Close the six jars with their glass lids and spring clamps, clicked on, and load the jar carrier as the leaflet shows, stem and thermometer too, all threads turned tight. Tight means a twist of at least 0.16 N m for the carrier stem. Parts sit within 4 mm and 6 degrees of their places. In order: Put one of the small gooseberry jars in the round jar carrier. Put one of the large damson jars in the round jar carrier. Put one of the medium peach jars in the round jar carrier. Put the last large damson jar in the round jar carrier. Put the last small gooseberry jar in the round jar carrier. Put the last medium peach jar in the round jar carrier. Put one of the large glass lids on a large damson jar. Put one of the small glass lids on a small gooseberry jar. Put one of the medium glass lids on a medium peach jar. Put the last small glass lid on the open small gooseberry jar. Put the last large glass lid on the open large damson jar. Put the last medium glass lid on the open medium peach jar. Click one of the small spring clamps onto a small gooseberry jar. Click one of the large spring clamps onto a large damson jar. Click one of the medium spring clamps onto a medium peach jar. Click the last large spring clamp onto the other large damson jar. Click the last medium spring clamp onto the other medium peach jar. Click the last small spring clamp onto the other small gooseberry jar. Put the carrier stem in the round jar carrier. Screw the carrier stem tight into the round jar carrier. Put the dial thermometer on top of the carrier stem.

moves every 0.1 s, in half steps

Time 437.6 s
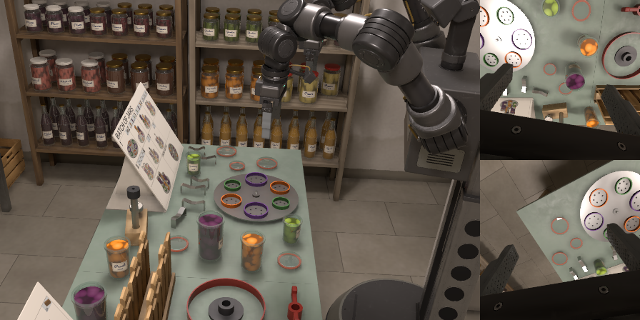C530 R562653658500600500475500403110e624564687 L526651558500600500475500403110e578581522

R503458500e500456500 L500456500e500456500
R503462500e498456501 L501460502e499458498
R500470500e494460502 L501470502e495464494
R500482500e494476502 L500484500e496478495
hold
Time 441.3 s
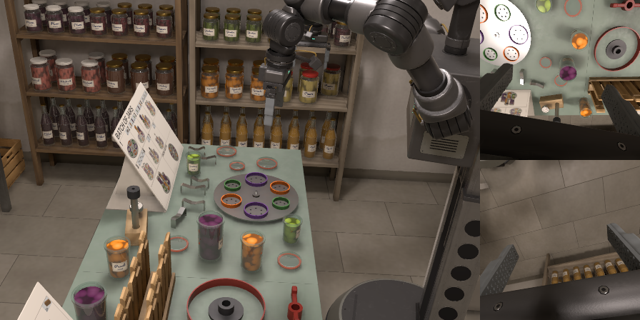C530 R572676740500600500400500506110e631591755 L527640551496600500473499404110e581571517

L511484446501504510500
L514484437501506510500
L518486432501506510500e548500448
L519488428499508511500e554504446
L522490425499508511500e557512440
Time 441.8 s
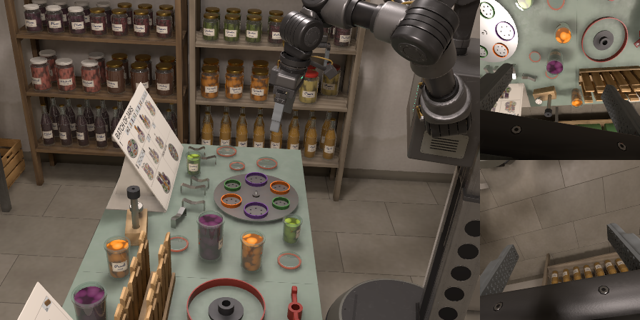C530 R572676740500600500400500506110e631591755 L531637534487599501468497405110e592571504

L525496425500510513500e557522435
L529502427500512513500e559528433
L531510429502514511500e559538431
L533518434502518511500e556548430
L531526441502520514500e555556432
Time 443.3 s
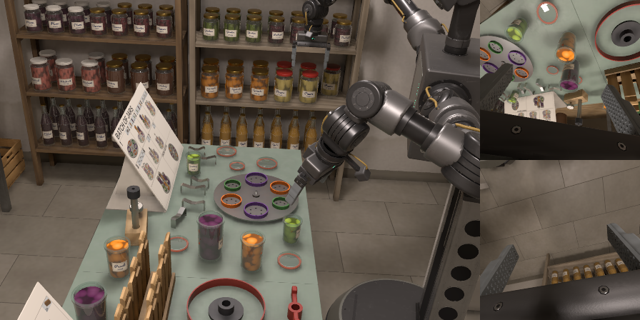C530 R572676740500600500400500506110e631591755 L545673514475591534431508428110e616621464

L497574564515520493500e456572501
L497568574513524494500e446564507
L496562580510528494500
L497554585509530495500
L498548586506530495500e433540523
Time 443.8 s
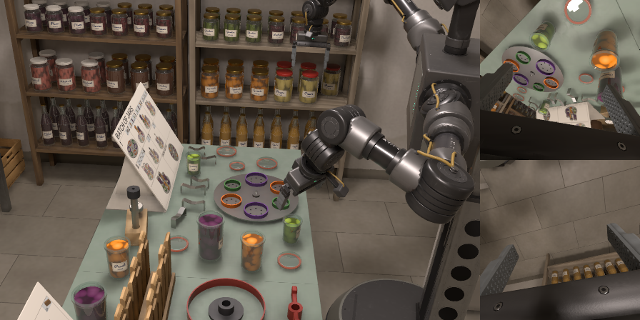C530 R572676740500600500400500506110e631591755 L544689534490588546418518446110e602638467

L499540585503530497500e436520527
L500530579500532500500e434504531
Re500498500 L503526571496532501500e435496535
L504520565493532501500e435486538
L503516556490530504500e438482538
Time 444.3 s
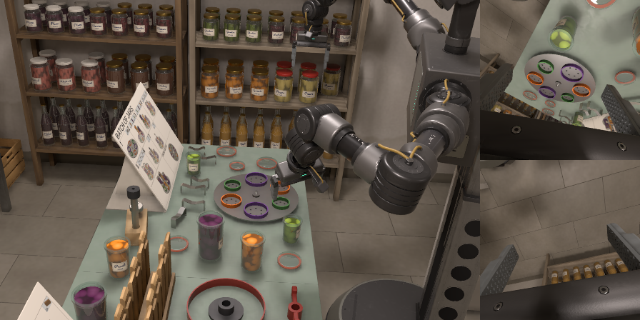C530 R572676740500600500400500506110e630591755 L545696552502589545406517470110e586639475

L504514547487530503500e440472541
L504512536485528505500e449462539
L502506524485526505500e458454537
L500502516484522506500e463454534
L498502507481520506500e465450539
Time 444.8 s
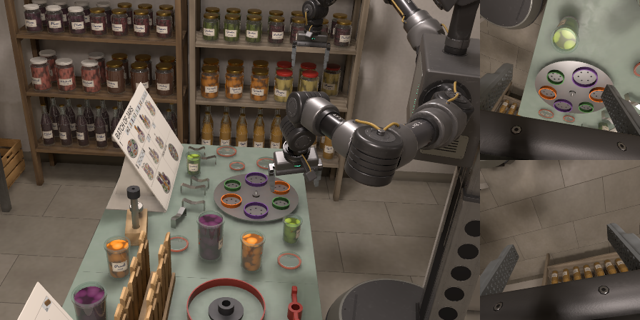C530 R572676740500600500400500506110e631591755 L545698559507594532401511491110e573630485

L496500498481518506500e472448535
L495498491481516506500e479446531
L494494487481514506500e484446530
L493492482480514507500e487448527
L492490478482510507500e494450524
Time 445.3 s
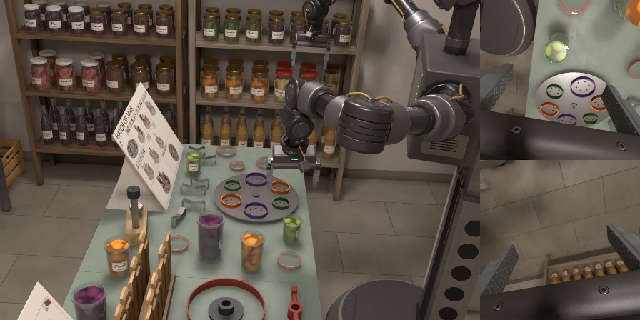C530 R572676740500600500400500506110e631591755 L543697556505599515400505503110e568617492

L492490478484508506500e497452521
L493490477485506505500e499458520
L492490478485506505500e499462520
L493490480488504505500e502468514
L494490484490504504500e502470514
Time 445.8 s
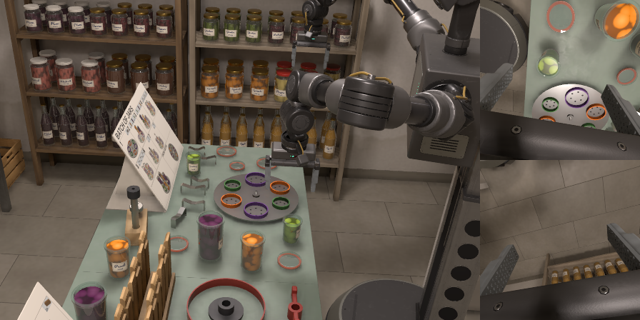C530 R572676740500600500400500506110e631591755 L541694551501600504400501507110e568607497

L497492484493502504500e504478510
L498494489494502502500
L499496493
hold
hold
L500500500
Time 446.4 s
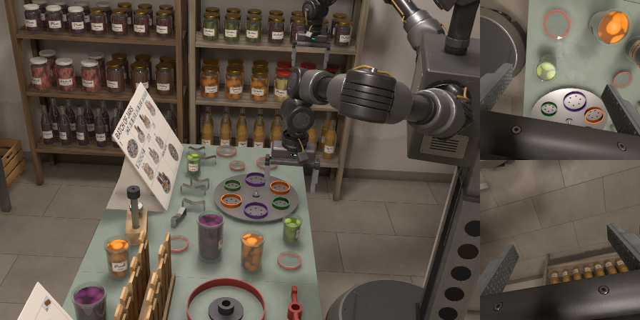C530 R572676740500600500400500506110e631591755 L541693549500600500400500508110e568604498

hold
hold
L505516509500498500464
L510538518500496500500
L517564532498494501500
L521582543500492500500e455550534
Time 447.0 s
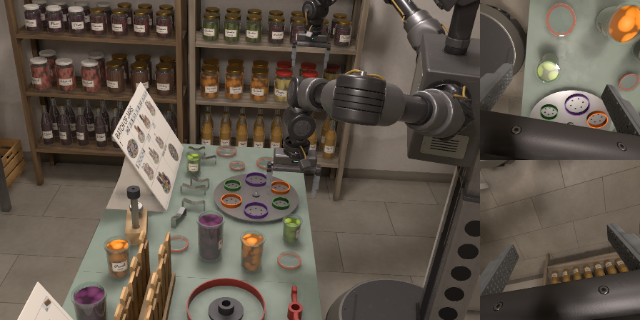C530 R572676740500600500400500506110e631591755 L543702554500600500400500505110e565607501

L526594549500492500500e449562542
L526594549500490500500e450572538
L524580540500492500500e459570535
L519560531500494500500
L510536518
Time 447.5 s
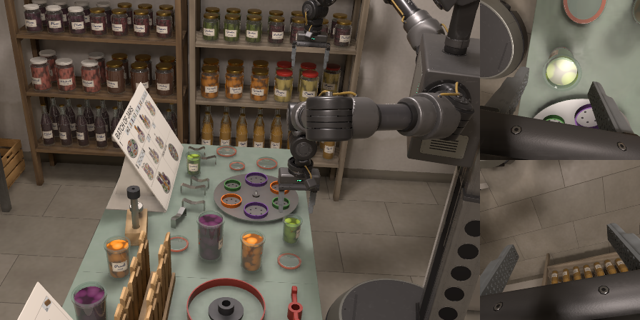C530 R572676740500600500400500506110e631591755 L549722563500600499400500498074e553622511

L505516509
hold
L500500500
hold
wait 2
L496516501503500500500
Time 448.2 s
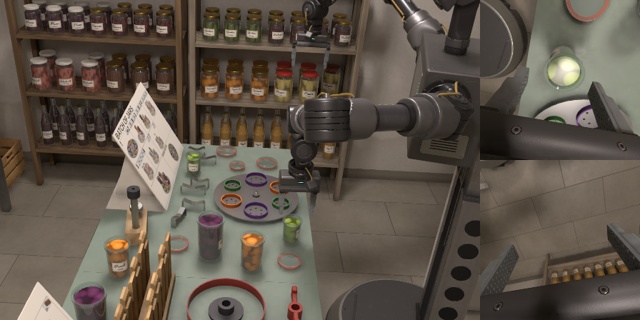C530 R572676740500600500400500506110e631591755 L549723564500600499400500498074e553624512

L490532501
L490546501
L493546501
L497540500
L500528500
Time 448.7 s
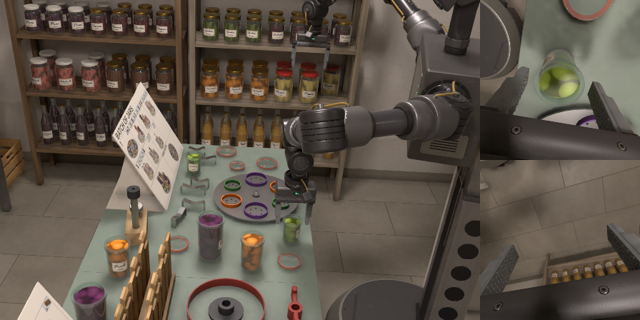C530 R572676740500600500400500506110e631591755 L547733564500600500400500498074e551631513

L501516502
hold
hold
hold
L500500500500500500460
L500500500500500500460
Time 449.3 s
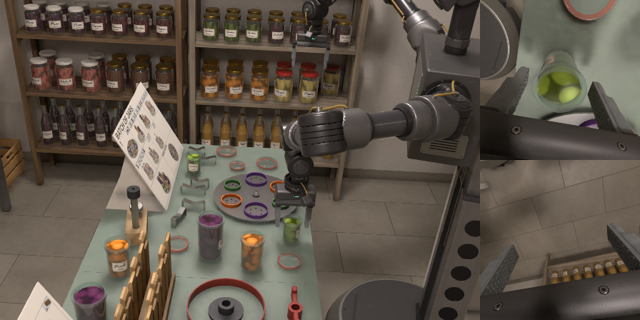C530 R572676740500600500400500506110e631591755 L547735565500600500400500498067e551633513

L500500500500500500460
L502500499500500500460
L500500500500500500490
L500500500500500500490
L498488504500500500490
L492468512
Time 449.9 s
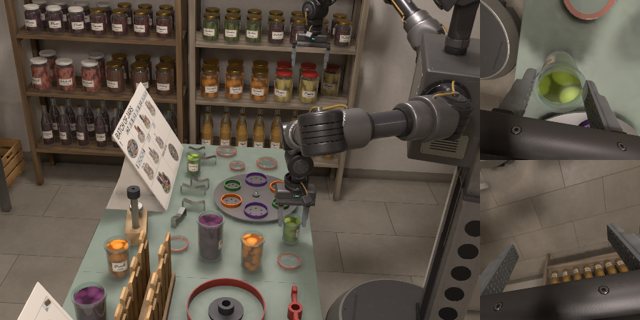C530 R572676740500600500400500506110e631591755 L547734565500600500400500498057e551632513

L476450534
L457444561e480458554
L444452582e471464580
L435462596500502500500e470472594
L430474603e473480603
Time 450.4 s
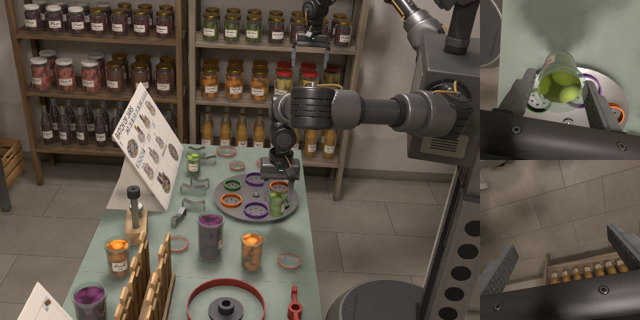C530 R572676740500600500400500506110e631591755 L535722583500600500400500499057e546624527

L427482602
L430486603500502503500
L430490603
L430490603501502502500
L429490604500502500500
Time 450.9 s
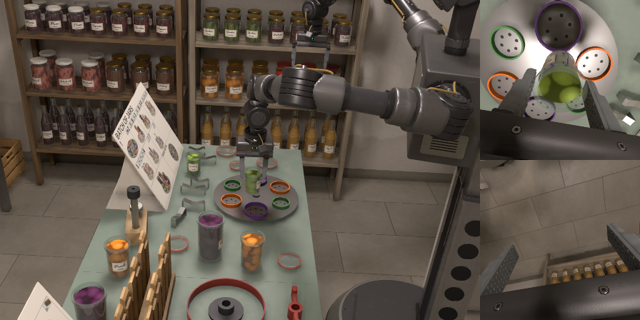C530 R572676740500600500400500506110e631591755 L517720608500600500400500500057e542624555

L430492600
L435496593500502503500
L445508577
L462526554
L478532530
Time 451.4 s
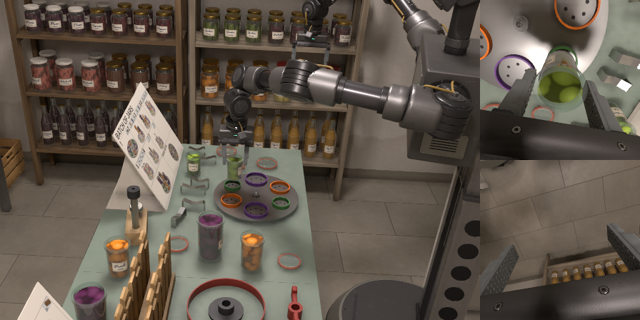C530 R572676740500600500400500506110e631591755 L504722628500600500400500502057e546631585

L488524510
L494510500
hold
hold
hold
hold
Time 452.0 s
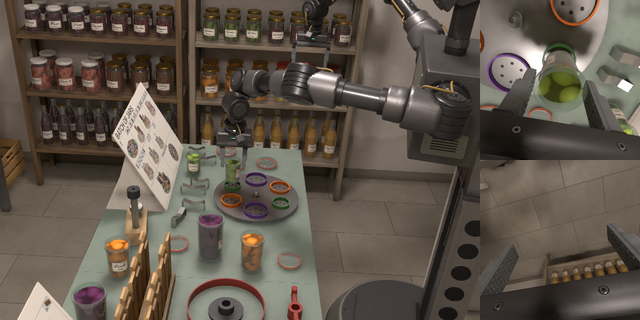C530 R572676740500600500400500506110e631591755 L503724629499600500400499502057e547634589

L503512500
L503522500
L504526502
L501522502500502500500
L500522500
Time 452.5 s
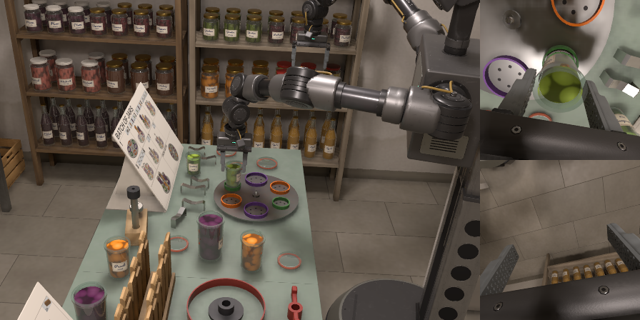C530 R572676740500600500400500506110e631591755 L503729629500600500400500502057e547638589

L500518500500500500500
L500510500
hold
hold
hold
L502504499500500500537
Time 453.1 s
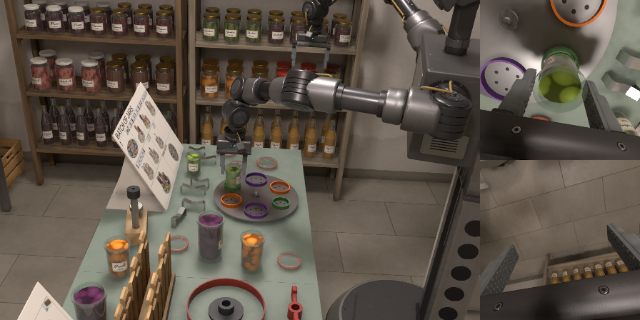C530 R572676740500600500400500506110e631591755 L503731629500600500400500502057e547639590

hold
hold
hold
hold
hold
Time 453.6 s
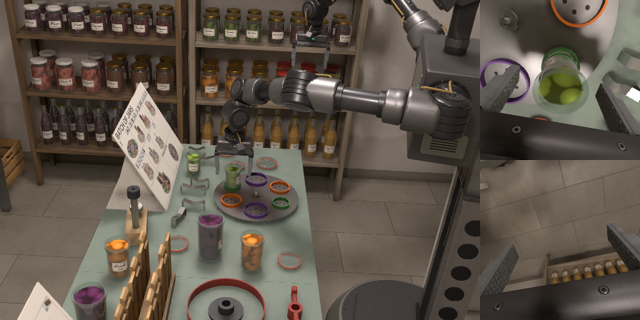C530 R572676740500600500400500506110e631591755 L503732629500600500400500502094e547640590

L498496486
L494488463e484476461
L487478427e478464426
L484470392e473458399
Re500498500 L481466368e476458378
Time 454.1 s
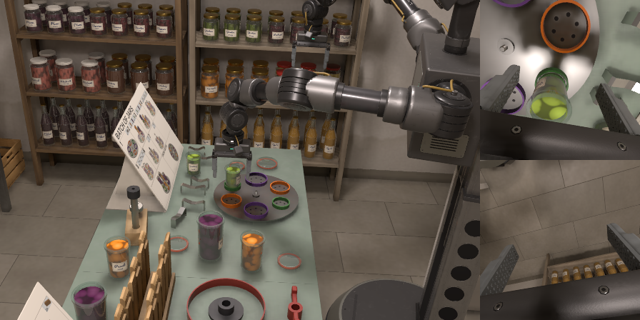C530 R572676740500600500400500506110e630591755 L501728616500600500400500502094e543634577

L479464360e486458377
L479468354
L478460355e501474382
L479464354499500498500e508482393
L479464354
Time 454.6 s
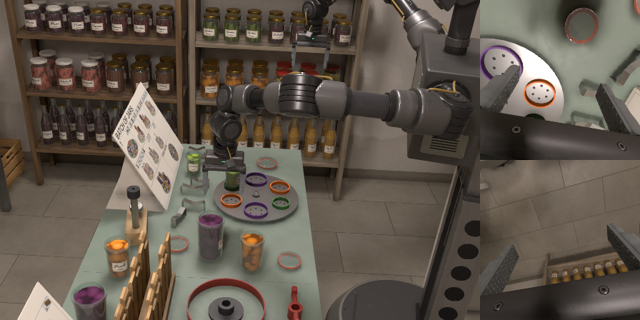C530 R572676740500600500400500506110e631591755 L496719580500600500400500502094e542626546

L478464355
L479464360
L482470373
L486476398
L491484431
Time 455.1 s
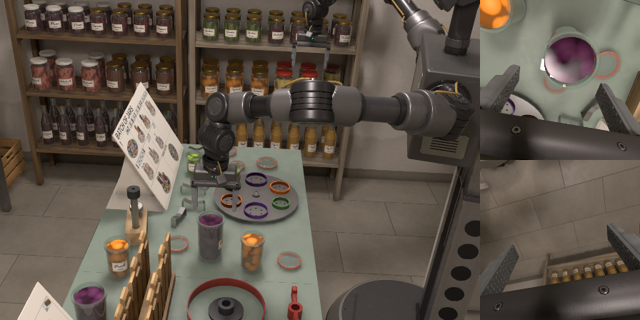C530 R572676740500600500400500506110e631591755 L491712548500600500400500502094e546622528

L493490464
L498496489
L500498500
hold
hold
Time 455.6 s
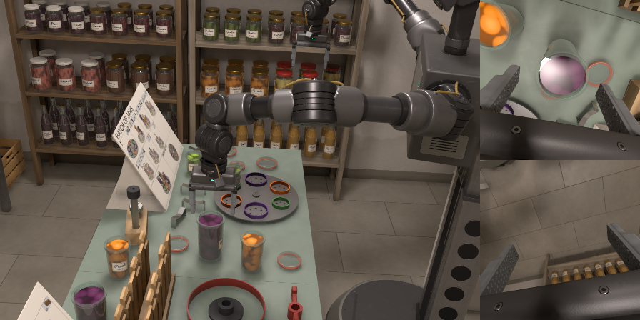C530 R572676740500600500400500506110e631591755 L490710543500600500400500502094e547621526

hold
L495516507
L492532512
L493546514
L495548510
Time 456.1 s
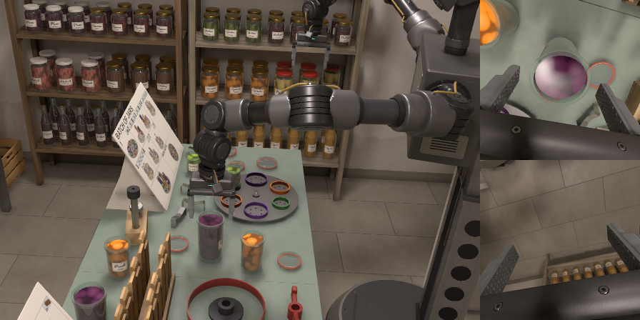C530 R572676740500600500400500506110e631591755 L489717545500600500400500502094e546625529

L498542504
L500530500e497530500
L500516500
L500506500
hold
hold
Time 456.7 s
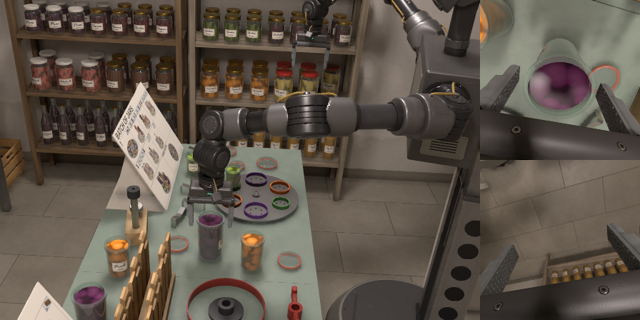C530 R572676740500600500400500506110e631591755 L489722545500600500400500502094e545631529

L500500500500500500460
L502500499500500500460
L502500499500500500460
L500498500
L500498500500500500460
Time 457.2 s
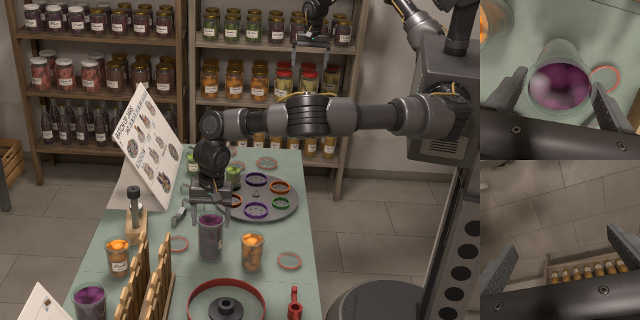C530 R572676740500600500400500506110e631591755 L489722545500600500400500502077e545631529

L500498500500500500490
L502488506500500500490
L506468516500500500490
L513450539
L525442566
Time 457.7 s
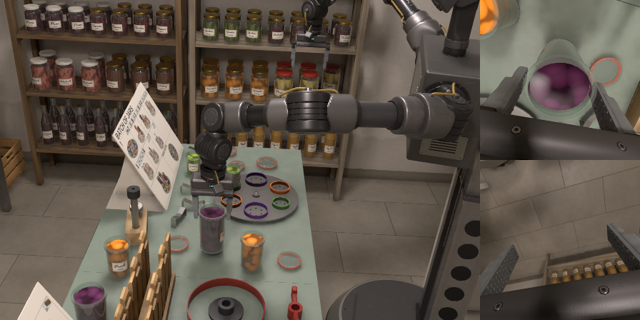C530 R572676740500600500400500506110e631591755 L490717550500600500400500502077e545628529

L535440589
L538448602
L540458608
L540464611e494472545
L539464609e496462554
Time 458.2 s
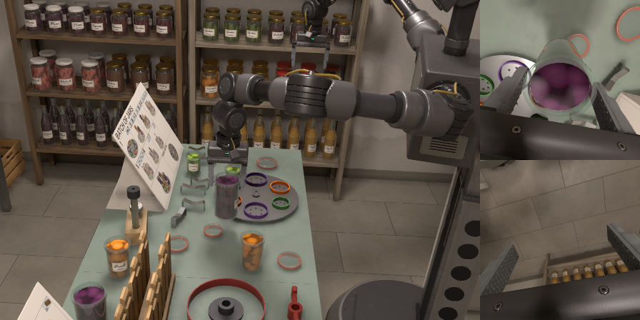C530 R572676740500600500400500506110e631591755 L500706576500600500400500502077e545620536

L540462611e497462561
L543464608e498470565
L542462609e503462571
L542464609e506464577
L540464608e507472579
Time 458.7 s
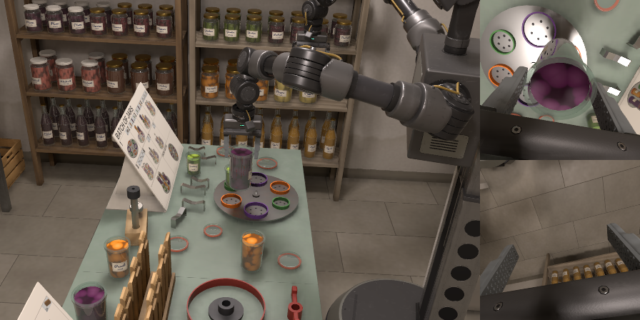C530 R572676740500600500400500506110e631591755 L510698603500600500400500502077e544612553

L543472611e508484583
L541478612e511490586
L542490609e515490590
L539500606e519494592
L534520592e517508583
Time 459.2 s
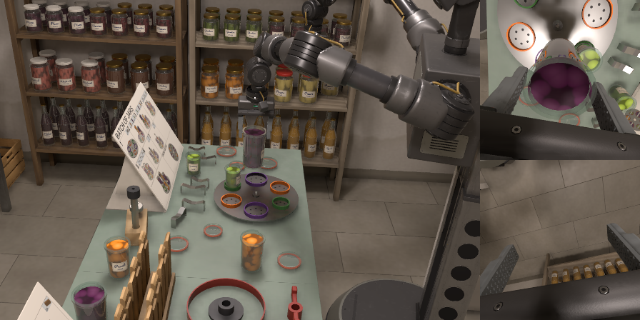C530 R572676740500600500400500506110e631591755 L520696630500600500400500502077e547609576

L529546573e509530566
L518564548e501546547
L511568528e495554528
L505552512
L504528505
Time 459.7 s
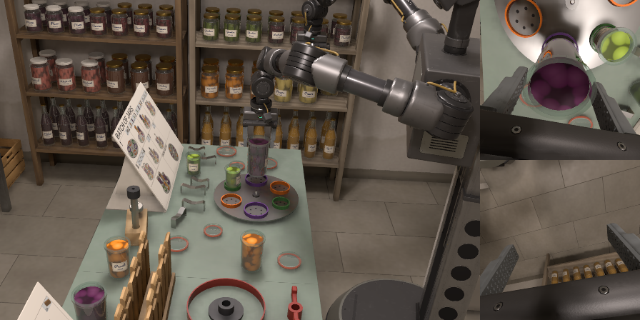C530 R572676740500600500400500506110e631591755 L523711640500600500400500502077e548620587

L503506500
L504498499500502500500
L502496499
hold
hold
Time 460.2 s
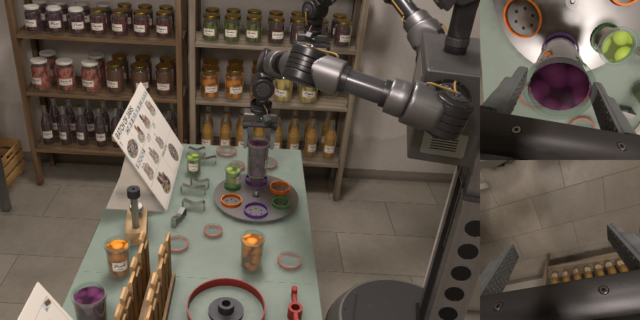C530 R572676740500600500400500506110e631591755 L523712640500600500400500503077e548621587

L500508497
L500518497
L500522497
L500518500
L500518500
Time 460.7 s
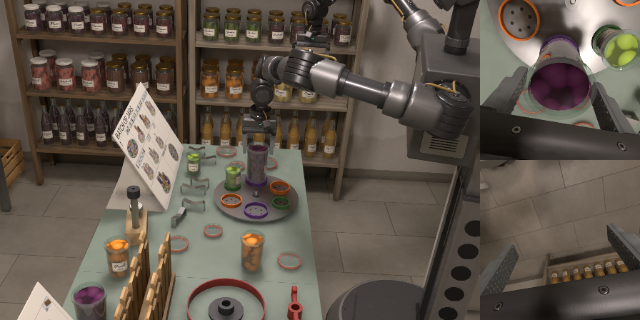C530 R572676740500600500400500506110e631591755 L523717640500600500400500503077e547624588

L501514502
L501506502
hold
L502498499
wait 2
L502502499500500500510
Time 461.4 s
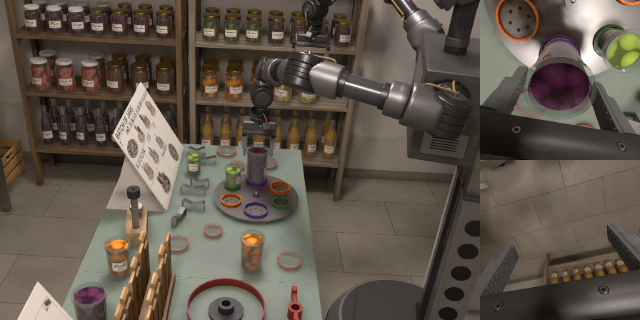C530 R572676740500600500400500506110e631591755 L523719640500600500400500503077e547626588

hold
hold
hold
L499486498
L499460496
L497436484500496500500
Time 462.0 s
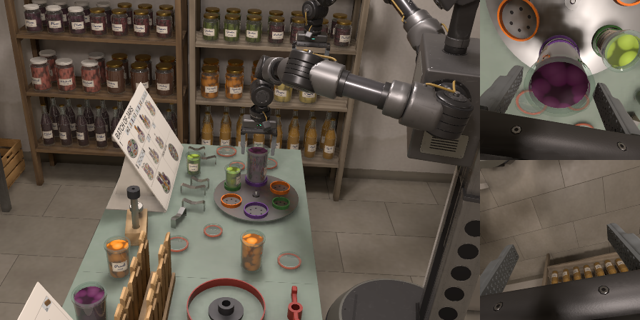C530 R572676740500600500400500506110e631591755 L523716639500600500400500503087e547624587

L493428461500490500500
L485434431500484500500e492446430
L477446406500480500500
L476460402500480500500
L482470421502484499500
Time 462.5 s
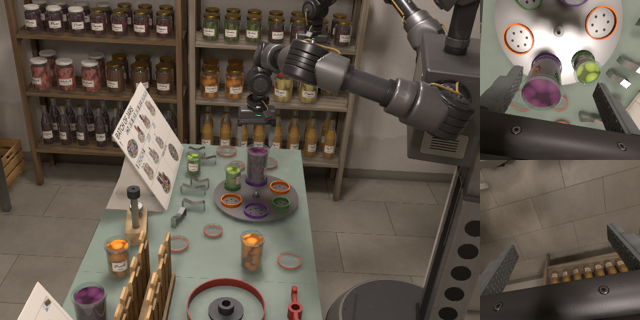C530 R572676740500600500400500506110e631591755 L519701622499600500401499489087e545613570

L489482454502490499500
L496492480499496498500
hold
hold
hold
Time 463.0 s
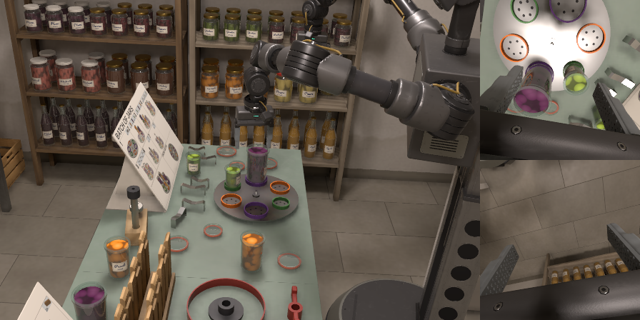C530 R572676740500600500400500506110e631591755 L517699616500600500401500485087e545611564

hold
B500500506
B500500515
B500500527
B500500537
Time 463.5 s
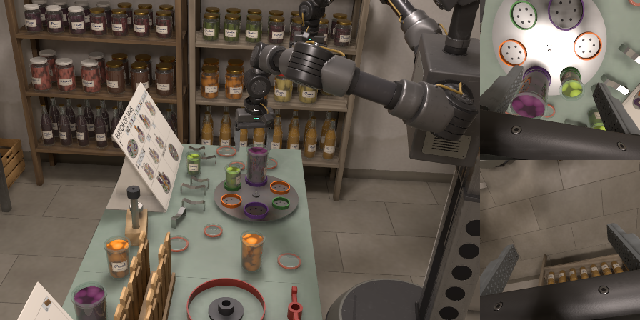C530 R567676736500600500400500502110e625591753 L518699610500600500402500481087e547611559

R498498494 B500500547
L499500496 B500500556
L502500496500498500500 B500500563
R499500498 B500500569
L500500497 B500500573
